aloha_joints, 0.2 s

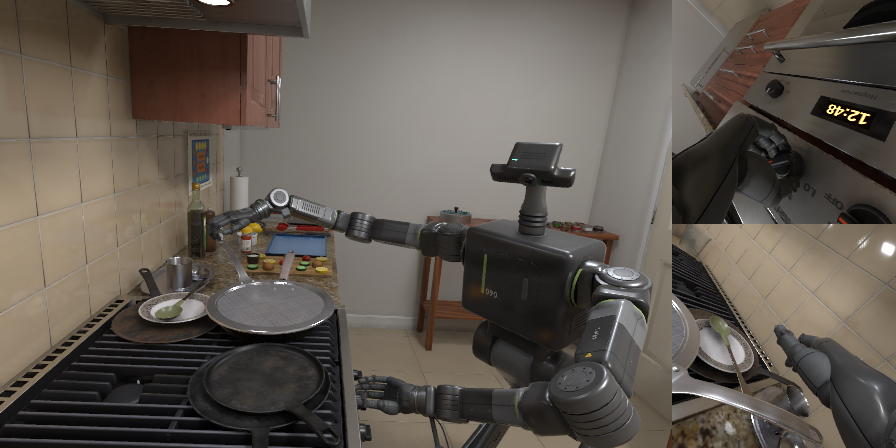R joints 81 72 -52 58 101 -49 -34, 601 -611 1067, 47 -1 -88, 87 14 47, 0, tips 64 96 80, 23 80 105, 5 84 111, -14 78 106, -32 69 91. L joints 81 20 -123 104 -48 -31 11, 455 -108 803, 85 -53 1, 46 74 49, 30, tips 15 -24 124, 22 -70 125, 4 -69 125, -12 -64 122, -28 -66 109. Torso joints 242. Base. Camera 993 549 1417, -55 -81 -22, -83 55 6
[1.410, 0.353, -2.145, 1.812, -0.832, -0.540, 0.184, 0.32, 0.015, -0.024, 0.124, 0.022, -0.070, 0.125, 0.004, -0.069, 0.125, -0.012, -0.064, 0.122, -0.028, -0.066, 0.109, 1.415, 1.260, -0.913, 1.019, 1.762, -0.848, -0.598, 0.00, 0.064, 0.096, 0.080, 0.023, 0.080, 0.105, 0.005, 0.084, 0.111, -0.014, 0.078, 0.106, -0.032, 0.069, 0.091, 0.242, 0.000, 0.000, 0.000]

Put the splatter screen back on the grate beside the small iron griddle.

[1.411, 0.345, -2.145, 1.806, -0.826, -0.538, 0.183, 0.16, 0.020, -0.066, 0.106, 0.020, -0.044, 0.116, 0.005, -0.055, 0.119, -0.012, -0.064, 0.122, -0.028, -0.066, 0.109, 1.415, 1.259, -0.913, 1.017, 1.763, -0.848, -0.600, 0.00, 0.064, 0.096, 0.080, 0.023, 0.080, 0.105, 0.005, 0.085, 0.111, -0.014, 0.078, 0.106, -0.032, 0.069, 0.091, 0.242, 0.000, 0.000, 0.000]
